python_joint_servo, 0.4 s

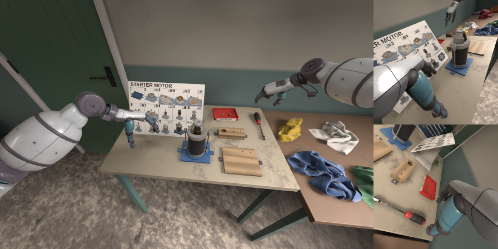R joints 115 48 -103 60 130 -52 -88, 923 -392 152, 33 -8 -94, 21 98 -1, 53, tips 21 8 154, 21 108 154, 8 55 93. L joints 49 56 -22 116 80 -70 5, 618 245 126, -18 -25 -95, -81 58 0, 111, tips 21 8 153, 34 -123 155, 9 -124 154. Torso joints 466. Base. Camera 206 8 610, 72 7 -69, 9 -100 0
right.servo_j([2.011, 0.834, -1.794, 1.044, 2.273, -0.913, -1.533])
right.gripper.move(0.053)
right.move_thumb(0.021, 0.008, 0.154)
right.move_index(0.021, 0.108, 0.154)
right.move_middle(0.008, 0.055, 0.093)
left.servo_j([0.856, 0.980, -0.388, 2.016, 1.389, -1.230, 0.094])
left.gripper.move(0.111)
left.move_thumb(0.021, 0.008, 0.153)
left.move_index(0.034, -0.123, 0.155)
left.move_middle(0.009, -0.124, 0.154)
torso.move(0.466)
base.move(0.000, 0.000, 0.000)

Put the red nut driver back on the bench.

finish()
